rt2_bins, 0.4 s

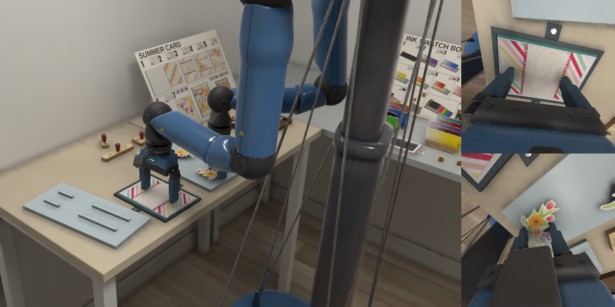R 279 -66 31, 0 0 -100, 76 -64 0, 46. L 374 105 27, 0 0 -100, 97 -23 0, 94. Base. Camera -244 1160 810, 32 -82 -48, -92 -39 5

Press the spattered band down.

0 128 128 128 128 128 128 135 99 135 126 128 128 128 1 128 128 128
